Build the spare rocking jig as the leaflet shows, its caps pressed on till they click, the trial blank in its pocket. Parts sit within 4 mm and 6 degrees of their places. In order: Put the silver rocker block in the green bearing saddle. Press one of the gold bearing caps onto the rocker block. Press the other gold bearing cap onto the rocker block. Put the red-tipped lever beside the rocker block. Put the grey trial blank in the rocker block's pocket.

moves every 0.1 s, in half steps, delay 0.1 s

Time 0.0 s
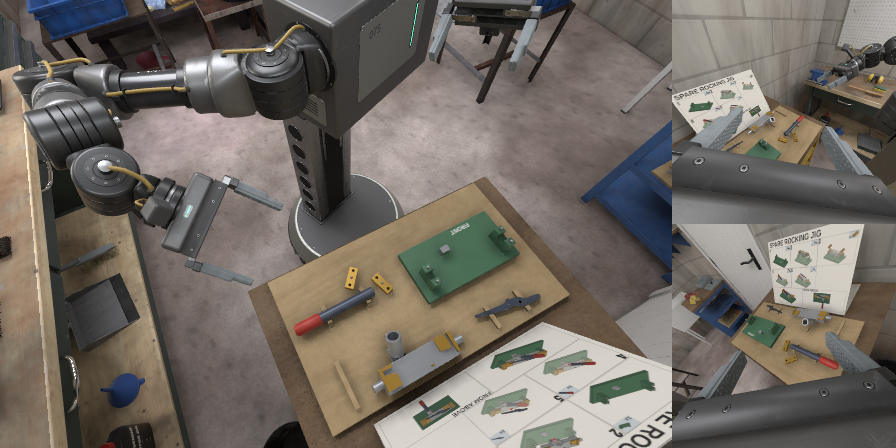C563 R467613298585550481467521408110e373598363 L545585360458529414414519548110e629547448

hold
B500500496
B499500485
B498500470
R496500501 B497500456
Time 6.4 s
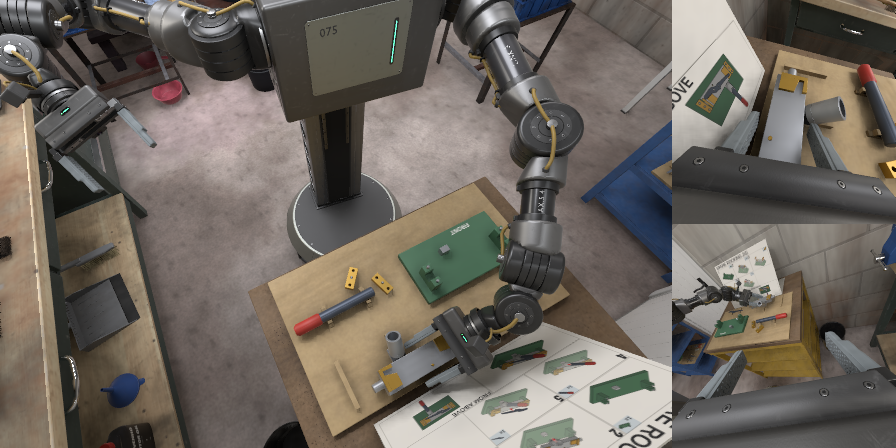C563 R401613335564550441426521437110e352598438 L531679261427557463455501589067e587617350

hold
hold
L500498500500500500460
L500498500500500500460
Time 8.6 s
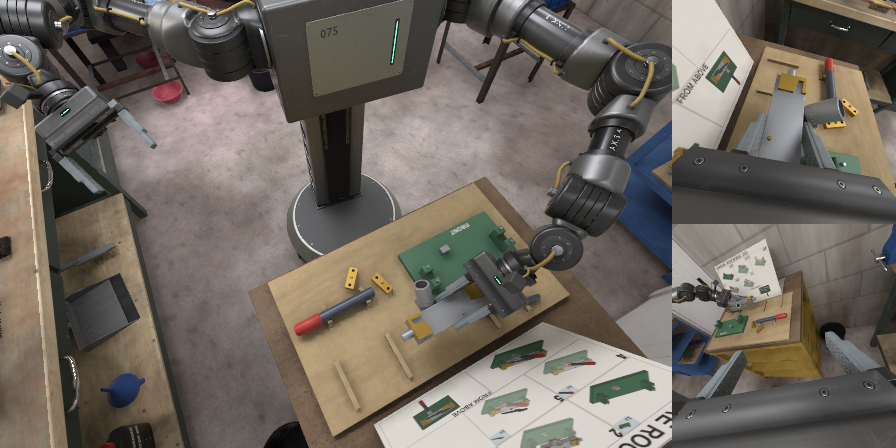C563 R402613334564550442426521437110e352598438 L547662287431562464454500589048e623599368

L554484594
L555486592502500500500
L554488588502500499500
L547496576
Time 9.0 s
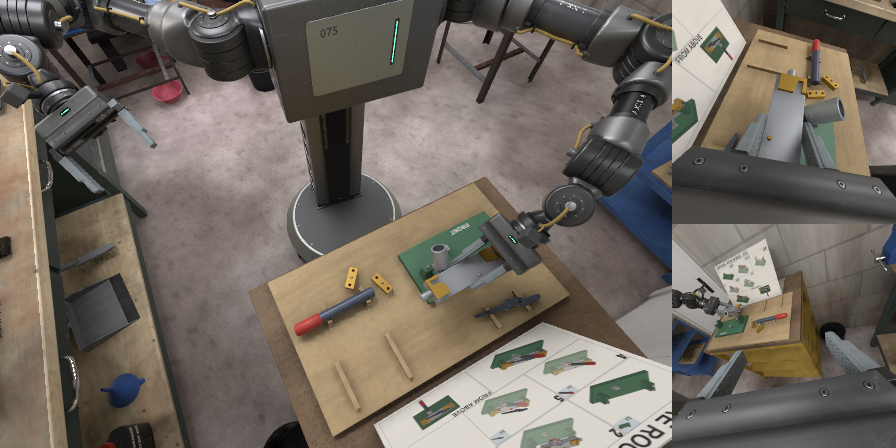C563 R402613334564550442426521437110e352598438 L558661305432564464454500589048e637597382

Re502500500 L534506560e535500548
L519512538500500502500e523502533
L510514519
L504508509
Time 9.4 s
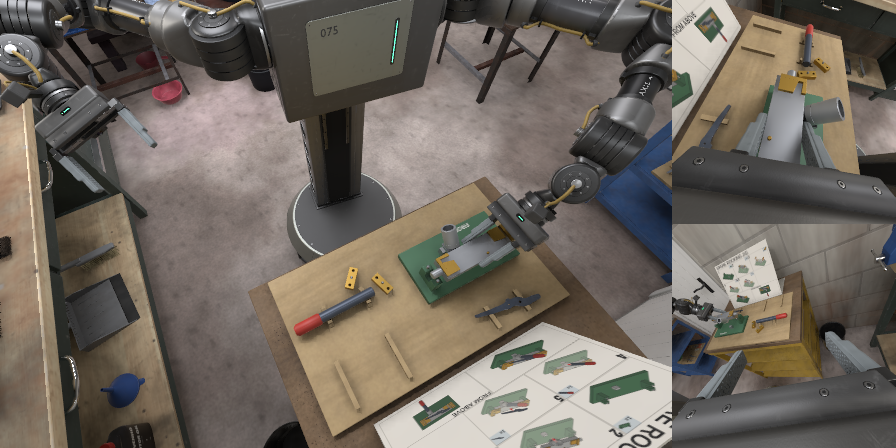C563 R402613335564550441426521437110e352598438 L563665314433565465454500589047e642597389

L501496504500500502500
hold
hold
hold
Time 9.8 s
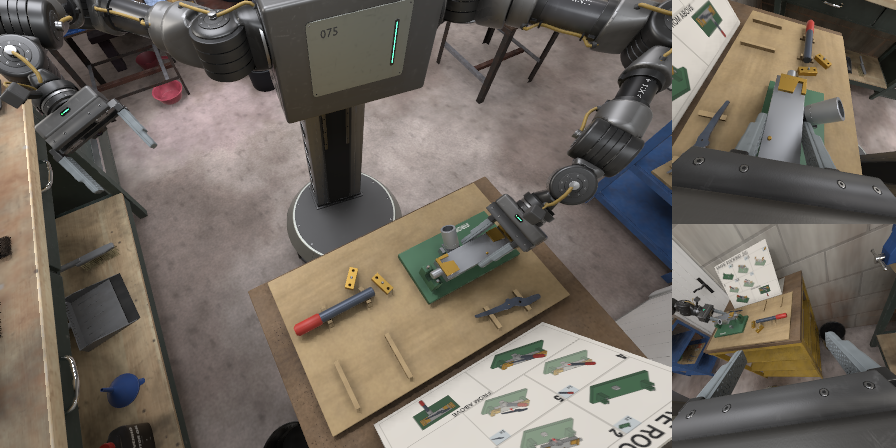C563 R402613335564550441426521437110e352598438 L564665314433565465454500589048e642598390

hold
L500490502499500504500
L497490503
hold
L499490504
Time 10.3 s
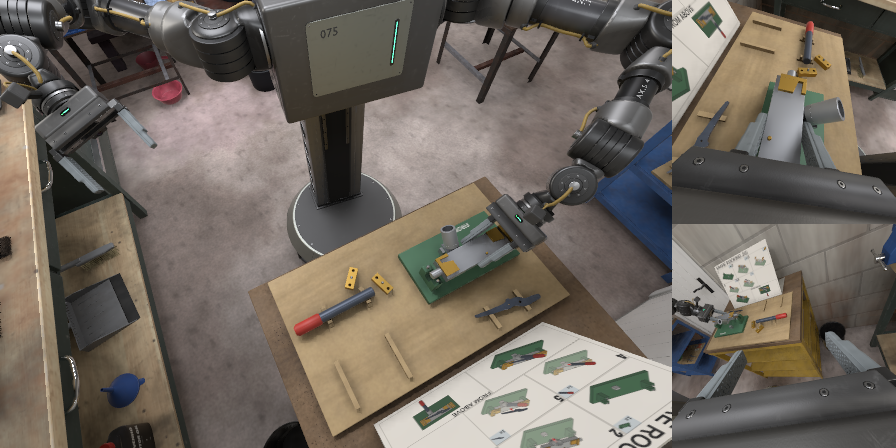C563 R402613334564550441426521437110e352598438 L563665314432565465454500589048e642598390

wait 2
L501492504
L500494506499502504500
L500498508497502505500
L500500506
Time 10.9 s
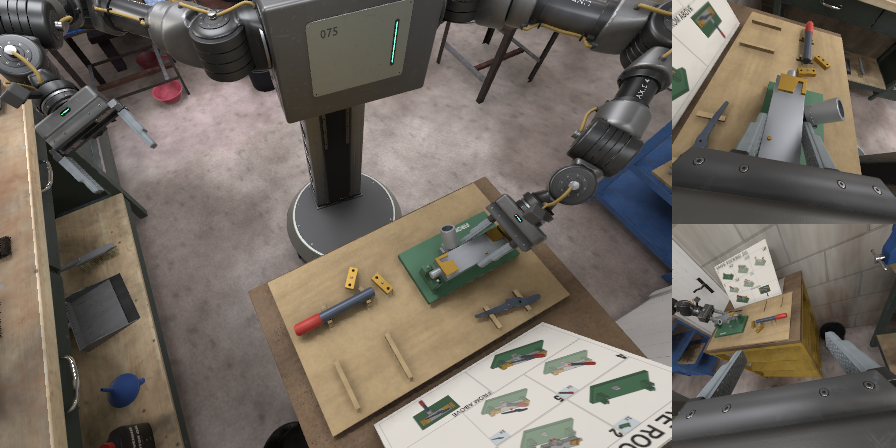C563 R402613334564550441426521437110e352598438 L563666314431564465455500589048e642599390

L501500504
L500500502500500502500
L499502504
L499502504
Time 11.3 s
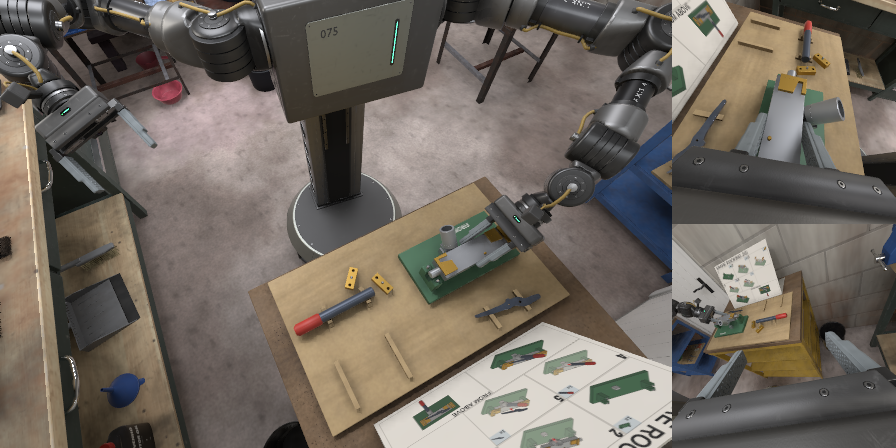C563 R402613335564550441426521437110e352598438 L563668314431563465455500589048e642600390

L501502502
L501502502
L501502504
L500502502
